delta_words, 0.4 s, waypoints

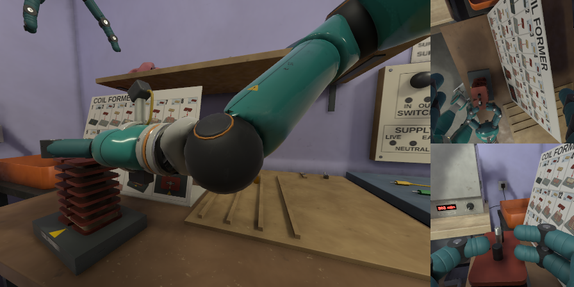R -202 23 237, -90 0 44, 44 2 90, 24, tips 0 -21 129, 12 20 131, -12 20 131. L -319 -219 361, 4 99 14, 59 -14 79, 126, tips 0 75 145, 12 -74 147, -12 -74 147. Base. Head -3 6. Camera 181, 0 10 100, 100 0 0

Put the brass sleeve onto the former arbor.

R right 18 up 30 near 9 open 1t500500500i500500500m500500500 L right 0 B500500500 E500501
